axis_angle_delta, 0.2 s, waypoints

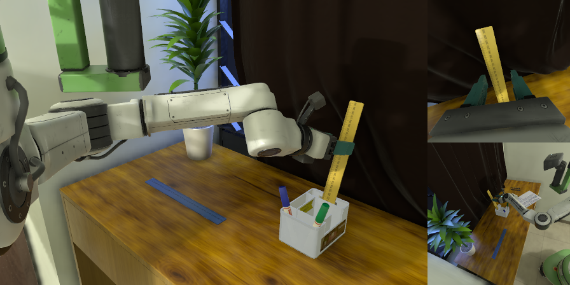R 810 527 220, 78 53 -33, 57 -82 0, 52. Camera 556 -260 579, -2 91 -41, 100 2 -2

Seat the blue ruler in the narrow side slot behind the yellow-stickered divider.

position: 0.0 0.0 0.0; rotation: -0.88 0.46 0.06 0.1
